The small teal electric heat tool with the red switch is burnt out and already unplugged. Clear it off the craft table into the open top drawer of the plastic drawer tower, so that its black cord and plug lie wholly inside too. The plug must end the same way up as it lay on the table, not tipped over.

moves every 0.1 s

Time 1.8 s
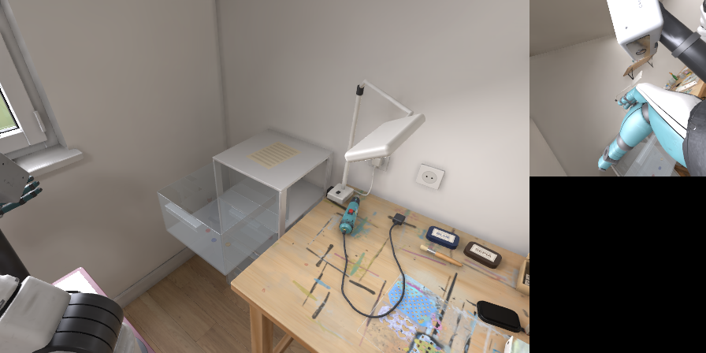C534 R342613414535501594587463467096t515488623i521606624m504606625r487607622e341559322

R500499499
R502497500502501505500
R505494503504502514500t500501500i500499500m500499500r500499500
R509491507506503524500
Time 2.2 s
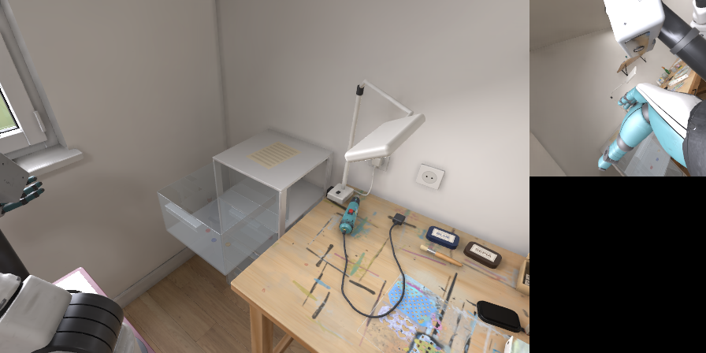C534 R343612414536501593589472465096t515488623i521605624m504606625r487606622e343557323

R512489509509505532500t500501500i500499500m500498500r500498500
R515487510511506537500m500499500r500499500e527476508
R516486511512507538500t500502501i500498501m500498500r500498500e530475506
R516485512514509537500t500500501i500500501m500499500r500500499e531476507
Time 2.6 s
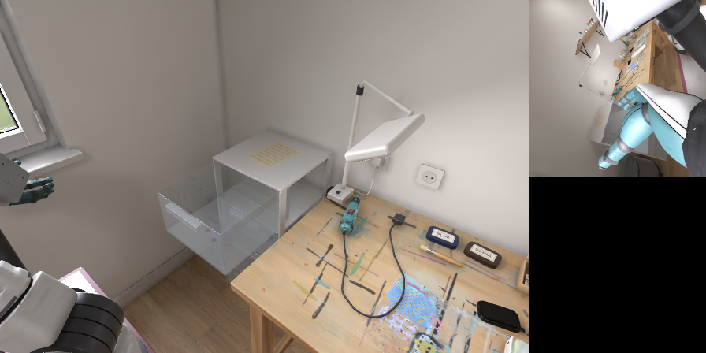C534 R350607419543507590585531457096t515490624i521604625m504604625r488604622e353547326

R516485512514511535500t500501501i500499501m500499500r500499500e531478509
R518485512515513534500r500501500e531480508
R521485513517515533500m500499500r500499500e530482507
R523487515518517531500e527485507
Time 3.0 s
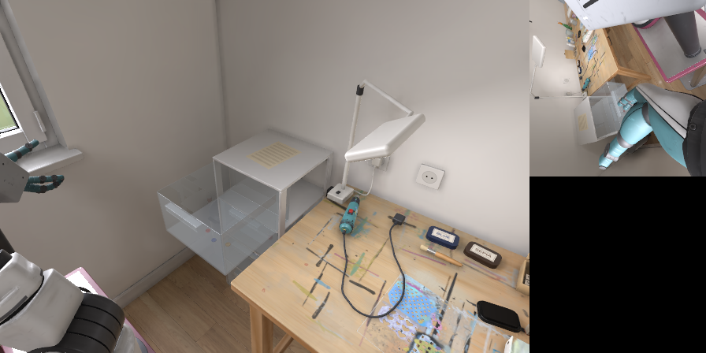C534 R359602425557510582549575457096t515490624i521603625m504603625r488603621e366539329

R525487517519519529500t500501500m500499500r500499500e525487507
R528488518520521528500e523489507
R532491519521522525500i500499500m500499500r500499500
R535494520521524523500
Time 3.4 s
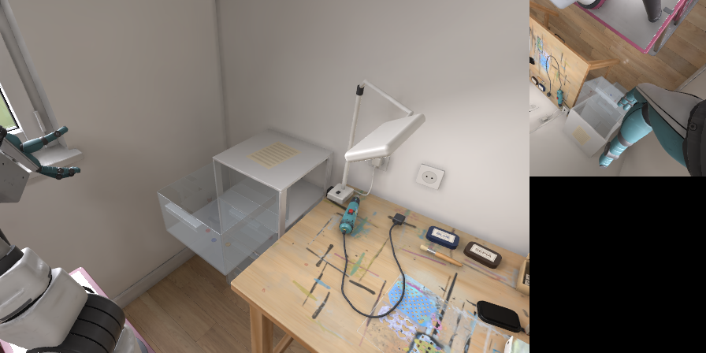C534 R373598432576513564504597476096t515491624i521602625m504602625r488602621e376534332

R540496522522526522500t500501501i500499500m500499500
R542498522522527520500m500499500e508497508
R546500522523528518500i500499500m500499500r500499500e504499508
R548503522523528516500t500503501i500497501m500499500e500501510
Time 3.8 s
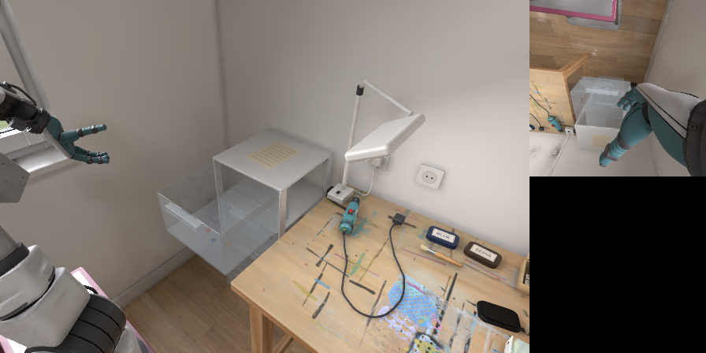C534 R392598441591520535474595513093t515493624i521601625m504601625r488602621e380533336

R550506521522528515500t500508502i500494501m500497500r500499500e497503513
R554508521523530514500t500503500i500498500m500499500
R555510519522530513500t500508501i500496500m500497500r500499500
R559513518523531512500t500498500i500501500m500499501
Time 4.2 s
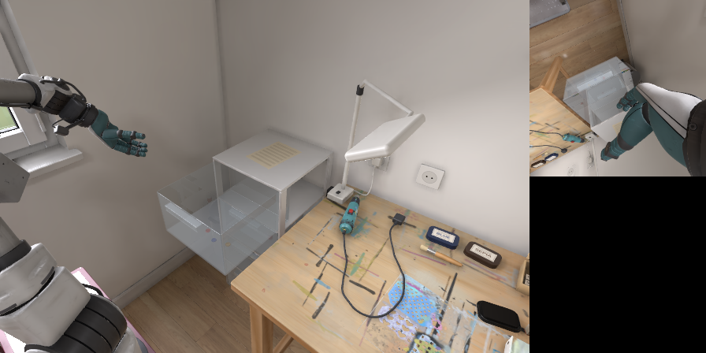C534 R412602448595531506470581551084t515499626i521596626m504599625r488601621e378535342

R560515517522531511500t500496499i500503500m500499500r500499500e488512528
R561517515522531510500e488515532
R565520513522532510500t500497499r500499500e492516538
R565522510522531510500t500501500i500499500m500499500e497517541
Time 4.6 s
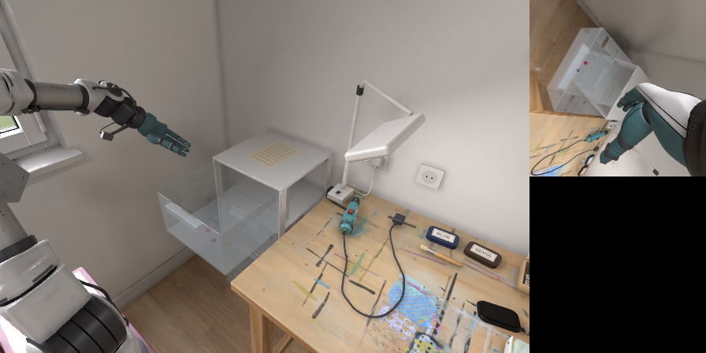C534 R441612453582551473496552585089t515495625i521599626m504598625r488600621e373541356

R566523509522532509500t500514502i500491501m500495500r500498500e502518544
R566525508522532509500t500504501i500499500m500498500
R565526506522532509500t500513501i500494501m500495500e520515545
R566528504522533508500t500495499i500502499m500501500e525516545
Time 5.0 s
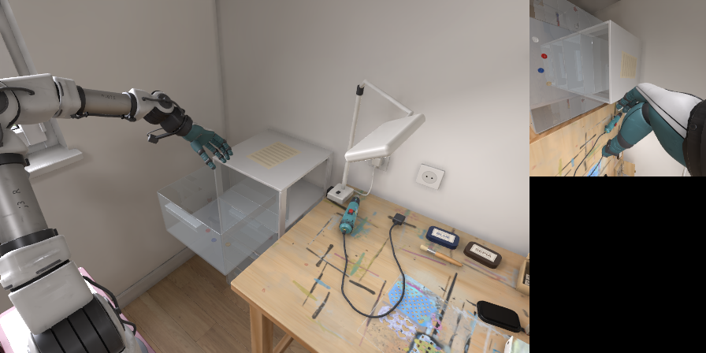C534 R468624456557571459534525591072t515506627i521593627m504594625r488598621e378548375

R565528503522533508500t500505500i500496500m500498500r500499500e527520546
R564529503522533507500t500493499i500503499m500501500e528524546
R562528502521532507500t500504500i500498500m500498500r500498500e531525544
R561528503521532506500t500495499i500501500m500501500e535527542
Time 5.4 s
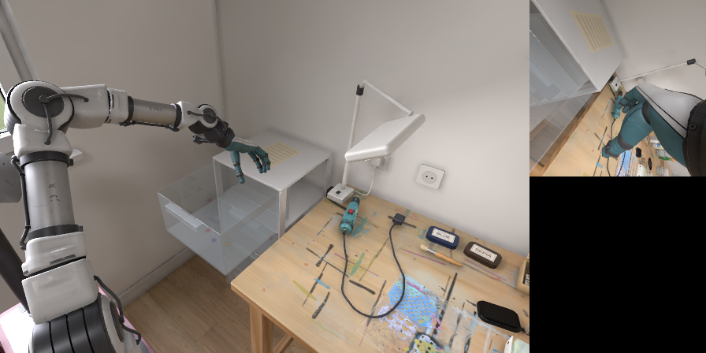C534 R494636457529588463572505569074t515504626i521593626m504593625r488597621e390557394

R563530502522533505500t500504500i500496500m500498500e538530541
R563530502523533504500t500496499i500501500m500501500e540533538
R562529502523533504500t500506500i500496500m500497500r500499500e542536535
R563530502523533503500t500497499i500501499m500499500
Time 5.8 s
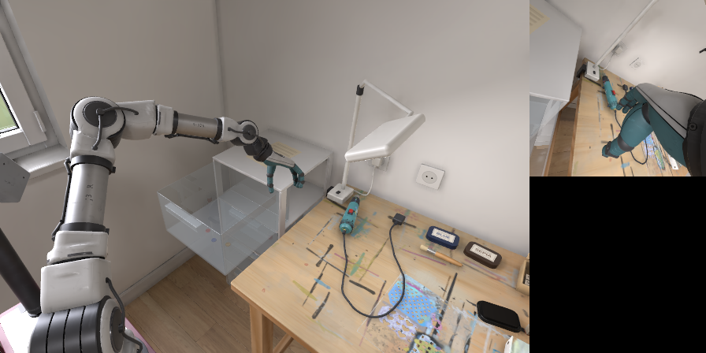C534 R520650459510598484596495526071t515505626i521591626m504592625r488596621e407570410

R562529502523532501500t500506500i500495500m500497500r500498500
R562529502524532500500t500495499i500503500m500502500
R559528502523530499500t500496499i500502500m500501500r500498500
R557527501522528498500
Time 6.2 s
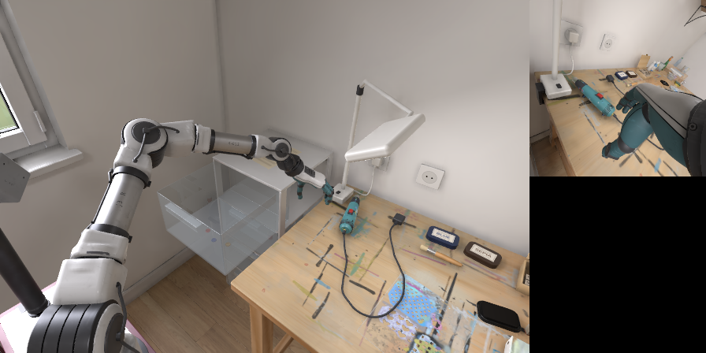C534 R546663461509599514597494478075t515502625i521592626m504593625r488594621e426588420

R554526501521527497500t500499500i500501500
R544521501518522497500
R532517500514517498500
R520509500509510499500
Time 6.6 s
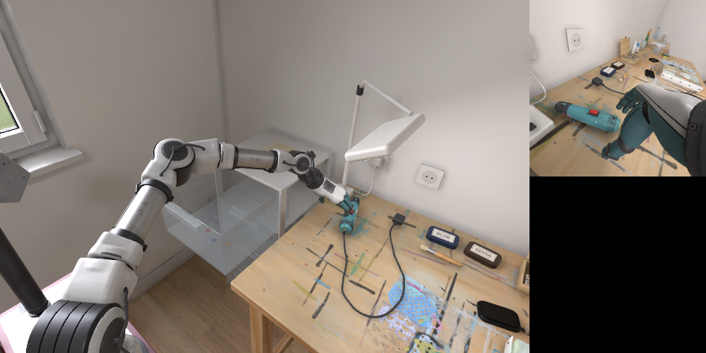C534 R564671462519593532586500449076t515501625i521593626m504593625r488593621e440603423

R508503500504504499500
hold
hold
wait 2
R499497500
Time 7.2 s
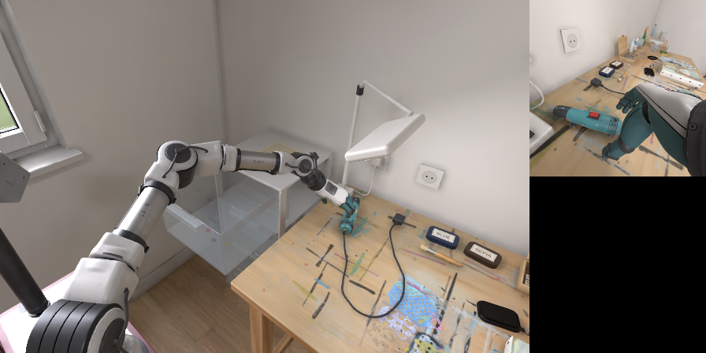C534 R565672462520592533586500448076t515502625i521593626m504593625r488593621e442605424

R498496500
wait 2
R499498499
hold
R500498500t500501500i500499500m500498500r500498500
